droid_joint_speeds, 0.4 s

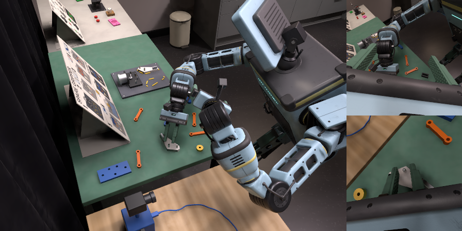R joints 100 26 -69 97 -112 59 7, 590 20 49, 35 61 -71, 86 -50 -1, 24. L joints 104 30 -31 95 124 -89 120, 465 86 320, -27 -88 -39, -80 43 -41, 110. Torso joints 355. Base. Camera 767 759 938, -18 -69 -70, -97 24 1

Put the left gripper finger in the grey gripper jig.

[-0.05, -0.06, -0.04, -0.09, -0.04, -0.06, -0.04, 0.78, 0.00, 0.00, 0.00, 0.00, 0.00, 0.00, 0.00, 0.00, 0.000, 0.000, 0.000, 0.000]
